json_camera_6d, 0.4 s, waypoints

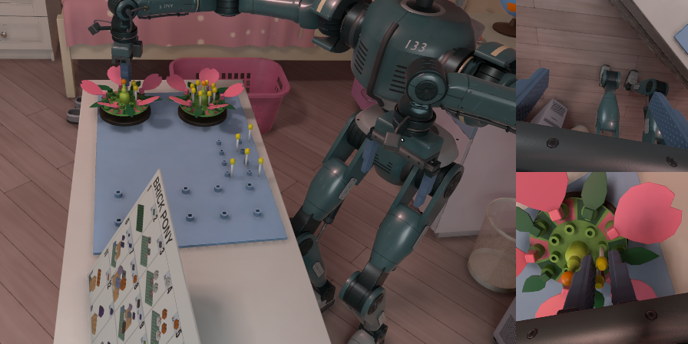R -365 -258 1515, -10 79 61, 1 -61 79, 16. L 246 18 999, -10 78 61, -66 -51 55, 110. Base. Camera 858, 10 -78 -61
{"right": {"position": [-0.365, -0.258, 1.515], "rotation": [-0.995, -0.088, -0.055, 0.010, -0.613, 0.790], "gripper": 0.016}, "left": {"position": [0.246, 0.018, 0.999], "rotation": [-0.740, 0.352, -0.573, -0.665, -0.511, 0.545], "gripper": 0.110}, "base": [0.000, 0.000, 0.000]}

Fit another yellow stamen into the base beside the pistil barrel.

{"right": {"position": [-0.365, -0.267, 1.509], "rotation": [-0.995, -0.088, -0.055, 0.010, -0.612, 0.791], "gripper": 0.026}, "left": {"position": [0.246, 0.018, 0.999], "rotation": [-0.740, 0.352, -0.572, -0.665, -0.510, 0.546], "gripper": 0.110}, "base": [0.000, 0.000, 0.000]}
